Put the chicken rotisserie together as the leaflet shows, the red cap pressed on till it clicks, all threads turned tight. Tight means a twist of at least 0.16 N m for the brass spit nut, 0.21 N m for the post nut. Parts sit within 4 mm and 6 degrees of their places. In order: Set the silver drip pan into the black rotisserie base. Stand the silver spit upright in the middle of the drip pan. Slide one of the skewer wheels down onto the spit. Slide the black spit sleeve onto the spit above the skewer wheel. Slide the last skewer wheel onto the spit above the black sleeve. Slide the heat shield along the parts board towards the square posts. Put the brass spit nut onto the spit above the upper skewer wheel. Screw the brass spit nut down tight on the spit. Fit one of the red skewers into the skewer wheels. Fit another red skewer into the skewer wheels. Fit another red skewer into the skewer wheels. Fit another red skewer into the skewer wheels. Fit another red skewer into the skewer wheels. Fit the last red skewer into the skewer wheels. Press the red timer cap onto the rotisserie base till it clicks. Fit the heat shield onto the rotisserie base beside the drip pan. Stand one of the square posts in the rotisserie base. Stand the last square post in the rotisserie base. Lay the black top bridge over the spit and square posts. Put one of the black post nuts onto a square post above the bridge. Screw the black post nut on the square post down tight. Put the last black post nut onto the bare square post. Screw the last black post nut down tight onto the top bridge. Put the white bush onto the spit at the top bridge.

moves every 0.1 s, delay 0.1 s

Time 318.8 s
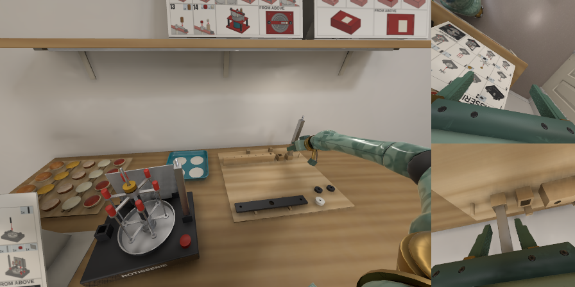C533 R603614410490570570401499487045e613551303 L320550259500600500409500459110e367524211 E475534

R500505505
hold
hold
R500499499499501500460
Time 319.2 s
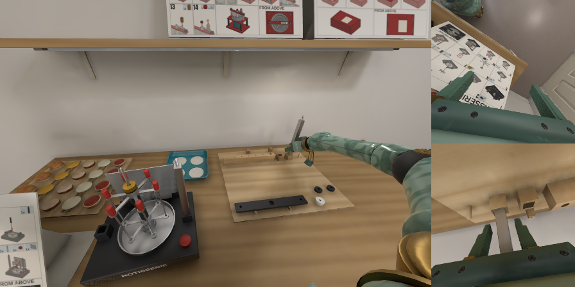C533 R603617413491570570401499488045e610554305 L320550259500600500409500459110e367524211 E475534

R500499500499501500460
R500500500500500500460
hold
hold
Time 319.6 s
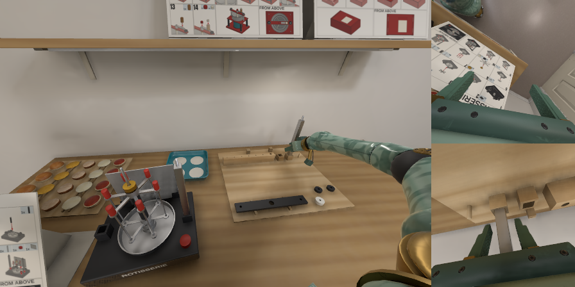C533 R602617413491571570401499488045e610554306 L320550259500600500409500459110e367524211 E475534

R500499499500500500460
R500499500500500500481
R500499500
hold
hold
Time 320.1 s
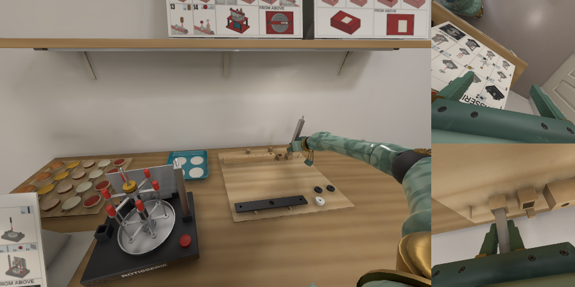C533 R602617413491571570401499488020e610554306 L320550259500600500409500459110e367524211 E475534

R500490500
R500479500
R500472499
R500469499
